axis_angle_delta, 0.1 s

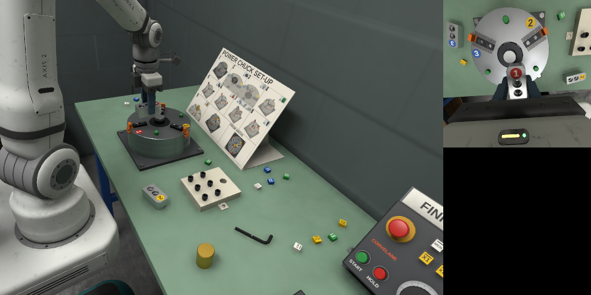R 390 197 1023, 1 0 -100, -7 -100 0, 36. Base. Camera 29 -556 1474, 55 60 -58, 79 -61 12

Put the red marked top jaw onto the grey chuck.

position: -1.1 1.8 -1.0; rotation: 0.32 0.53 -0.79 0.6; gripper: 0.0
base: 0.0 0.0 0.0
